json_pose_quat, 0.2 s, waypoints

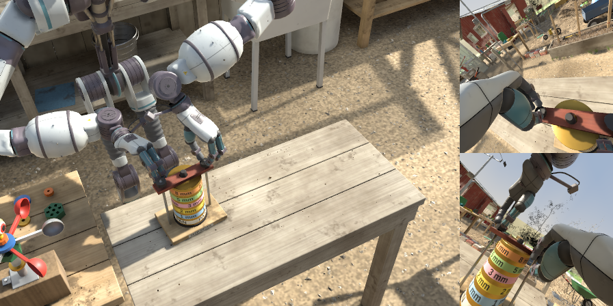R 574 -126 980, 74 4 -67, 67 3 74, 11, tips 22 42 154, 33 73 155, 9 74 154. L 625 19 1026, 2 -1 -100, -84 -54 -1, 12, tips 24 -44 152, 33 -74 154, 9 -77 154. Base. Camera 1568 -449 2088, -61 36 -71, 55 83 -5
{"right": {"position": [0.574, -0.126, 0.980], "rotation": [0.279, 0.632, 0.661, 0.295], "gripper": 0.011, "thumb": [0.022, 0.042, 0.154], "index": [0.033, 0.073, 0.155], "middle": [0.009, 0.074, 0.154]}, "left": {"position": [0.625, 0.019, 1.026], "rotation": [0.000, -0.877, 0.480, -0.011], "gripper": 0.012, "thumb": [0.024, -0.044, 0.152], "index": [0.033, -0.074, 0.154], "middle": [0.009, -0.077, 0.154]}, "base": [0.000, 0.000, 0.000]}

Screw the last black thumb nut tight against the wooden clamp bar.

{"right": {"position": [0.576, -0.125, 0.980], "rotation": [0.279, 0.632, 0.661, 0.294], "gripper": 0.013, "index": [0.033, 0.074, 0.155], "middle": [0.009, 0.079, 0.157]}, "left": {"position": [0.624, 0.020, 1.023], "rotation": [0.001, -0.878, 0.479, -0.005], "gripper": 0.029, "thumb": [0.022, -0.031, 0.154], "index": [0.033, -0.085, 0.155], "middle": [0.009, -0.085, 0.154]}}
